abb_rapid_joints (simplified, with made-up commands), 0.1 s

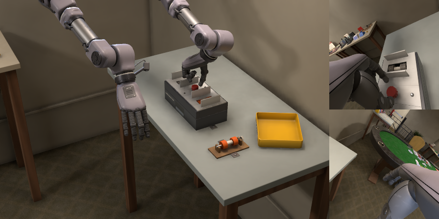R joints 41 -18 26 147 35 -151, 621 44 166, 0 0 -100, 100 0 0, 96, tips 15 -12 123, 26 105 124, 5 106 125, -16 106 122, -40 102 103. L joints 21 12 55 31 -109 -147, 376 340 126, 0 0 -100, 78 63 0, 18, tips 15 -23 124, 22 -69 126, 5 -44 75, -11 -40 66, -27 -37 60. Torso joints 761. Base. Camera 1946 -332 1124, -79 28 -55, 35 94 -2
T_ROB_R: MoveAbsJ [40.9,-18.1,26.4,147.2,35.0,-150.9], v10, fine, tool0;
T_ROB_R: g_MoveTo 96.0;
T_ROB_R: Set_thumb [15.0,-12.1,123.1];
T_ROB_R: Set_index [25.9,105.4,124.4];
T_ROB_R: Set_middle [5.0,106.3,125.3];
T_ROB_R: Set_ring [-16.1,106.2,121.7];
T_ROB_R: Set_little [-39.7,102.0,103.2];
T_ROB_L: MoveAbsJ [20.8,12.0,55.5,31.4,-108.7,-146.9], v10, fine, tool0;
T_ROB_L: g_MoveTo 18.2;
T_ROB_L: Set_thumb [15.1,-23.4,124.4];
T_ROB_L: Set_index [22.5,-69.5,125.8];
T_ROB_L: Set_middle [5.0,-43.6,74.7];
T_ROB_L: Set_ring [-11.3,-40.1,66.4];
T_ROB_L: Set_little [-27.0,-37.5,60.0];
Set_torso [760.8];
Set_base [0.0,0.0,0.0];

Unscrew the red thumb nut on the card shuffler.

T_ROB_L: MoveAbsJ [22.4,11.5,50.4,30.2,-105.7,-148.6], v300, fine, tool0;
T_ROB_L: g_MoveTo 16.0;
T_ROB_L: Set_thumb [15.1,-25.4,124.4];
T_ROB_L: Set_index [22.5,-66.5,125.8];
T_ROB_L: Set_middle [5.0,-44.0,74.4];
T_ROB_L: Set_ring [-11.3,-39.3,66.2];
T_ROB_L: Set_little [-27.0,-37.5,60.2];
Set_base [-0.2,0.1,0.0];
